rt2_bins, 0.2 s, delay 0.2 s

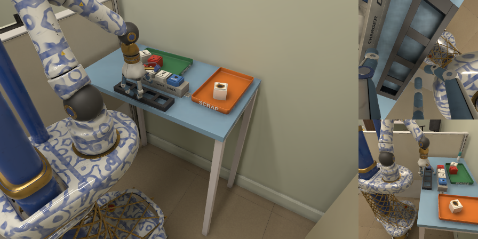R 317 80 921, 1 0 -100, -98 -18 -1, 75, tips 0 -93 141, 17 13 147, -18 11 147. Base. Camera -185 -598 1527, 55 49 -67, 66 -75 0

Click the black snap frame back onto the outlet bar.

0 127 128 118 128 128 126 120 128 128 128 128 128 128 128 128 128 128 128 128
